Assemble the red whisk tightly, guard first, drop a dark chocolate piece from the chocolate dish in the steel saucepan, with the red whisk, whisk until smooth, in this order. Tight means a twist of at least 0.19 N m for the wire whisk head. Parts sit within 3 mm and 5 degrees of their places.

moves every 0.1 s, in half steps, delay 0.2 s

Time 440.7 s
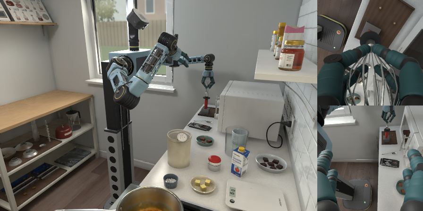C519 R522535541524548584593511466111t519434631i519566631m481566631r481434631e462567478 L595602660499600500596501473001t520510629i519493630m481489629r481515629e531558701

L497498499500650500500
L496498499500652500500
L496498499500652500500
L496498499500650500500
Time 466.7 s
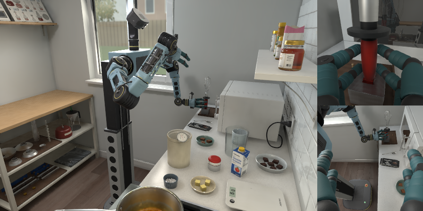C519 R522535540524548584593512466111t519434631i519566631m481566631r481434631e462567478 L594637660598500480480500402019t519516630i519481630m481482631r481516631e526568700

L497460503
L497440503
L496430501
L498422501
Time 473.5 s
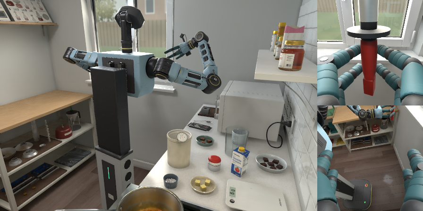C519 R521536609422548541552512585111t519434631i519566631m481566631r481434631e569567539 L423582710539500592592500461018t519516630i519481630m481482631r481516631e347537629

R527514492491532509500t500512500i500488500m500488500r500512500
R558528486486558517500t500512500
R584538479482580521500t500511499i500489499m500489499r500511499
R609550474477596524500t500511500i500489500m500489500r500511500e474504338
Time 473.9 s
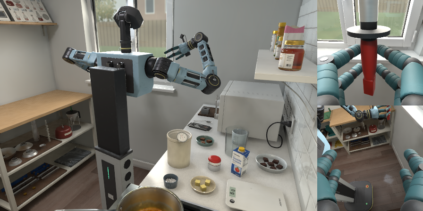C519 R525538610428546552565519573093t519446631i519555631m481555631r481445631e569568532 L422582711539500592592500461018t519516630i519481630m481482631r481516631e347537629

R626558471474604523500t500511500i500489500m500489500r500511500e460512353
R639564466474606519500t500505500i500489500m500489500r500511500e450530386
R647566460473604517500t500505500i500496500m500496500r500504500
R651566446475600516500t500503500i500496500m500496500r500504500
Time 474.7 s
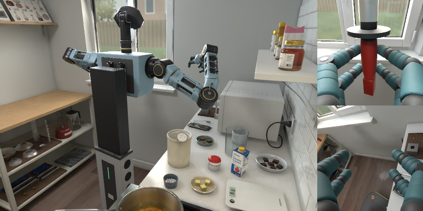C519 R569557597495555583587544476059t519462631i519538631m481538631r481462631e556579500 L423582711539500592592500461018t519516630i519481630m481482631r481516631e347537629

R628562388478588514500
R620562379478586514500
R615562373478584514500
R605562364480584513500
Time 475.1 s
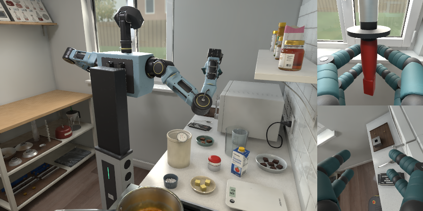C519 R588565583523564574566545440061t519461631i519538631m481538631r481462631e548584495 L423582711539500592592500461018t519516630i519481630m481482631r481516631e347537629

R594562356480582513500e458514473
R583562349480580513500e457512471
R576562344481576515500e459508472
R568564341482574512500
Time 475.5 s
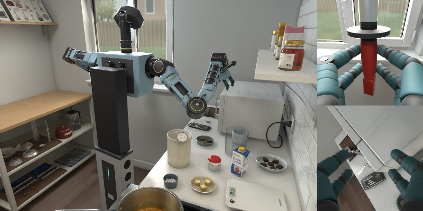C519 R604575561545572552531542415063t519460631i519540631m481540631r481461631e542587491 L423582711539500592592500461018t519516630i519481630m481482631r481516631e347537629

R561564338482572512500
R554566337481566511500
R548566334480560509500e463504479
R544566332476552506500e462500477
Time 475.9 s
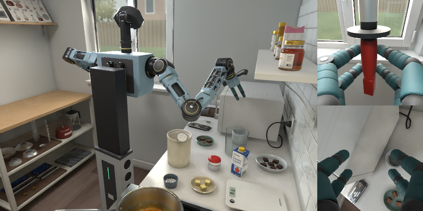C519 R616585534556580523491534406063t519460631i519540631m481540631r481460631e536589488 L423582711539500592592500461018t519516630i519481630m481482631r481516631e347537629

R543566330474544503500e464496476
R544566332470536500500e467494477
R545564333467526498500e471492477
R545560342463514495500e477490479
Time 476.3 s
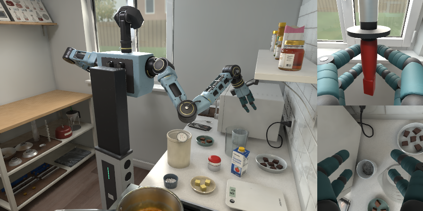C519 R622594511557582503471523407063t519460631i519540631m481540631r481460631e530588484 L423582710539500592592500461018t519516630i519481630m481482631r481516631e347537629

R545554354462504494500e479488479
R537542381467498493500e484490484
R528532409474498494500e489492488
R516522443484498495500
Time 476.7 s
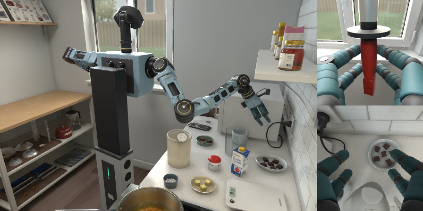C519 R630602486560579484467505406063t519460631i519540631m481540631r481460631e528586481 L423582710539500592592500461018t519516630i519481630m481482631r481516631e347537629

hold
hold
Lr500461473
hold
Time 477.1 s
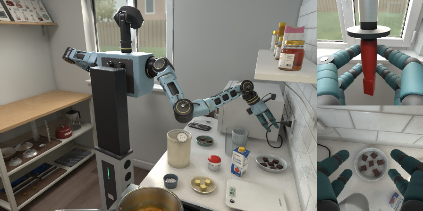C519 R632604481561577480468501405063t519460631i519540631m481540631r481460631e527586480 L423582710539500592592500461018t519516630i519481630m481482631r481516631e347537629

hold
hold
hold
hold
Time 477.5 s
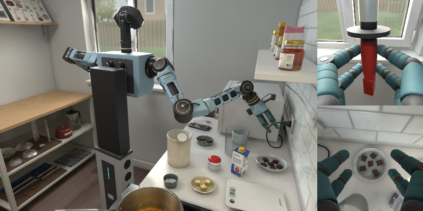C519 R632604481561577480468501405063t519460631i519540631m481540631r481460631e527586480 L423582710539500592592500461018t519516630i519481630m481482631r481516631e347537629

hold
hold
R499522494498488505500t500512500i500488500m500488500r500512500
R500550488500472512500
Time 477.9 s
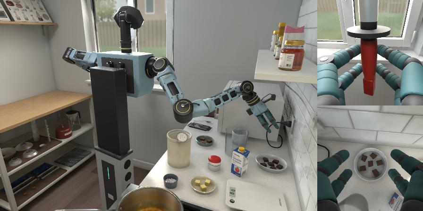C519 R632604481561577480468501405063t519460631i519539631m481539631r481461631e527586480 L423582710539500592592500461018t519516630i519481630m481482631r481516631e347537629

R502586483500452521500t500512500i500488500m500488500r500512500
R504614479502438524500t500505499i500493499m500493499r500507499
R505632477503434526500t500514496i500478494m500478494r500522494e519486497
R504642479502440524500t500501500i500498500m500498500r500502500e530488504
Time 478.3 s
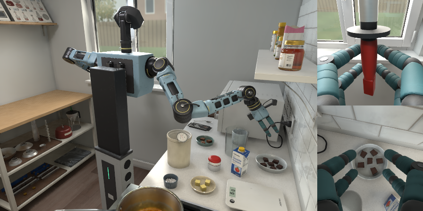C519 R632615479557582491487498401038t519473631i519528631m481528631r481472631e526585480 L422582710539500592592500461018t519516630i519481630m481482631r481516631e347537629

R502642483501454518500
R500636488501470511500i500509502m500509502r500491502
R499614494
R498590497
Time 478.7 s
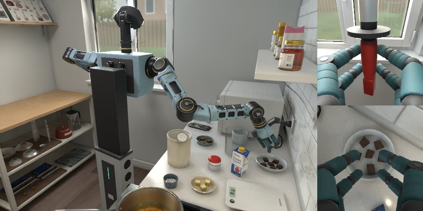C519 R633639477547588508517500401034t519475631i519525631m481525631r481475631e531584481 L423582710539500592592500461018t519516630i519481630m481482631r481516631e347537629

R496556497
hold
hold
hold
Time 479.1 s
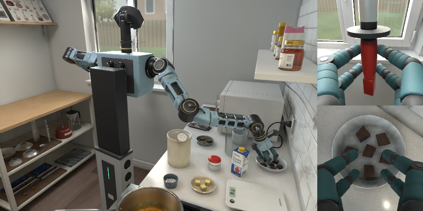C519 R633648477546588509518500402035t519474631i519526631m481526631r481474631e533587484 L423582710539500592592500461018t519516630i519481630m481482631r481516631e347537629

hold
hold
R500512500t500512500i500488500m500488500r500512500
R501526502500498500500
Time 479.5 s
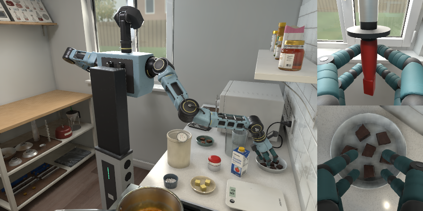C519 R633649477546588508518500402036t519474631i519526631m481526631r481474631e533587484 L423582710539500592592500461018t519516630i519481630m481482631r481516631e347537629

R501532502t500512500i500488500m500488500r500512500
R501528502t500503499i500495499m500495499r500505499
R498520501t500504499i500493498m500493498r500507498
R498516501t500503499
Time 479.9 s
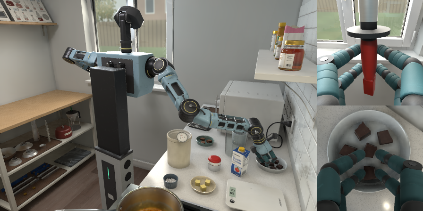C519 R633652477546588509519500402011t519487631i519514631m481515631r481485631e534588486 L423582710539500592592500461018t519516630i519481630m481482631r481516631e347537629

Rt500503499
Ri500498499
hold
hold
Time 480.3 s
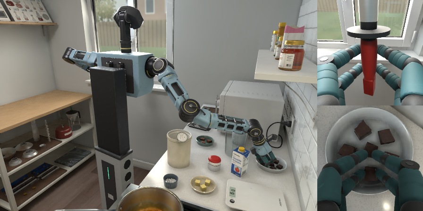C519 R633653477546588509519500402004t519489630i519510629m481516631r481484631e535588486 L422582710539500592592500461018t519516630i519481630m481482631r481516631e347537629

R499504498
R499490498501502502500
R500472500
R500448500501500502500
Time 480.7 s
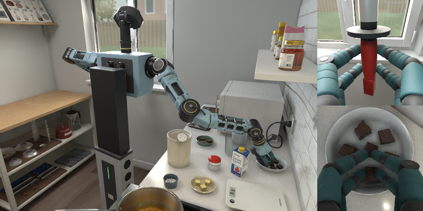C519 R633653477546588509519500402003t519490630i519509629m481516631r481484631e534588486 L422582710539500592592500461018t519516630i519481630m481482631r481516631e347537629

R497426502
R490398503500496500500
R483374507500492500500e476468461
R474354523501484502500e472464458
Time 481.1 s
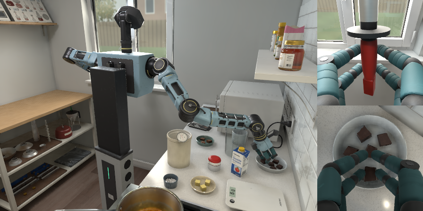C519 R632641478546589509519500402003t519490630i519509629m481516631r481484631e532586483 L423582710539500592592500461018t519516630i519481630m481482631r481516631e347537629

R462348544501474502500e471464461
R447358573501462502500
R433378599501450502500
R420408620500442504500
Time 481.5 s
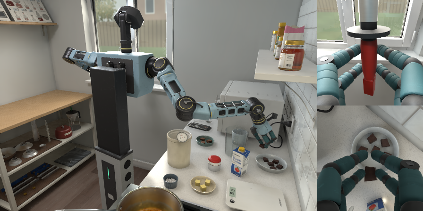C519 R628621483544589514529500404003t519490630i519509629m481516631r481484631e528581477 L423582710539500592592500461018t519516630i519481630m481482631r481516631e347537629

R410436635500436504500
R403462643500434504500e470502491
R400484645499434503500e471504493
R396502647499434503500e475504496
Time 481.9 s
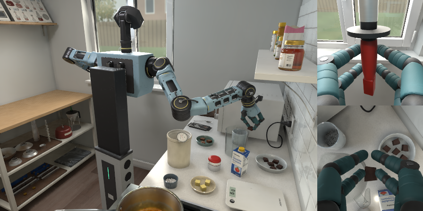C519 R613609505536589526560499420003t519490630i519509629m481516631r481484631e522581475 L423582710539500592592500461018t519516630i519481630m481482631r481516631e347537629

R396514647501434502500e479508500
R394522648502436503500e488508502
R396526647502438503500e497508504
R396528647503440501500e506506506
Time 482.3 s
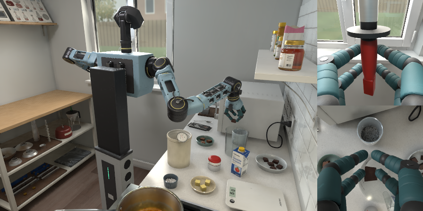C519 R600610525527590535581498441003t519490630i519509629m481516631r481484631e519582474 L422582710539500592592500461018t519516630i519481630m481482631r481516631e347537629

R399530648503442501500e520504507
R400528649504444500500e534502511
R402526650504448500500
R406520653507450501500
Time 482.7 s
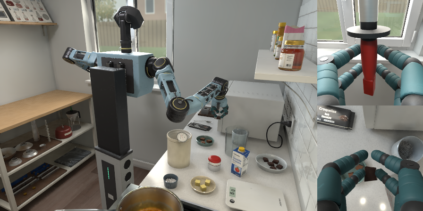C519 R582615551514590542596498472003t519490630i519509629m481516631r481484631e521582475 L422582710539500592592500461018t519516630i519481630m481482631r481516631e347537629

R409512653507454501500
R415500657509460500500 Lt500472484i500542471m500543469r500461474
R422488660512464500500
R429476661513470499500
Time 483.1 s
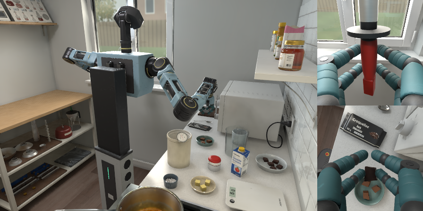C519 R570617572505589546600499492003t519490630i519509629m481516631r481484631e533582480 L422582710539500592592500461018t519516630i519481630m481482631r481516631e347537629

R437462658514474501500
R447448655514480501500
R456434652517484502500
R466418649517490502500
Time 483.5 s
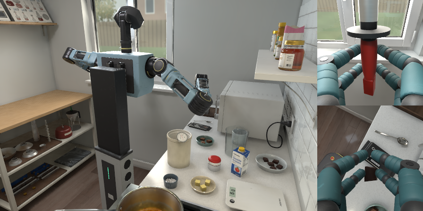C519 R559613598497586551600499507003t519490630i519509629m481516631r481484631e552579495 L423582711539500592592500461018t519516630i519481630m481482631r481516631e347537629

R475404644520494503500
R480398637518498504500
R485398625518500504500
R488414603515500503500
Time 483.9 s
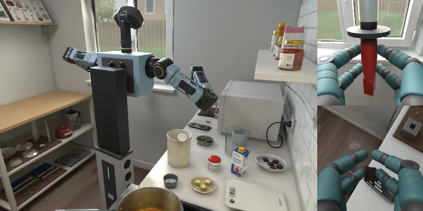C519 R555598623494581559599500511003t519490630i519509629m481516631r481484631e560584517 L423582711539500592592500461018t519516630i519481630m481482631r481516631e347537629

R492434576513500502500
R494458547
R496476523
hold
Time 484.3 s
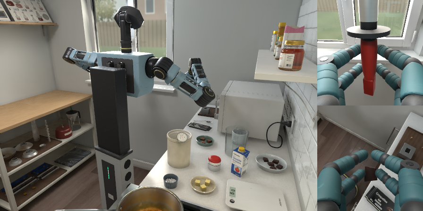C519 R553589634492578563599501511003t519490630i519509629m481516631r481484631e561584533 L422582711539500592592500461018t519516630i519481630m481482631r481516631e347537629

hold
hold
hold
hold
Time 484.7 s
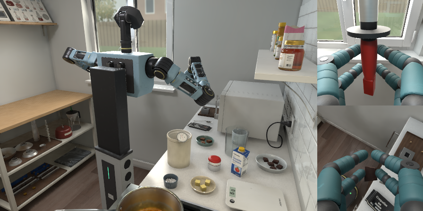C519 R553588636492577564599501511003t519490630i519509629m481516631r481484631e561584535 L422582711539500592592500461018t519516630i519481630m481482631r481516631e347537629

hold
R502498495
R503498494
hold
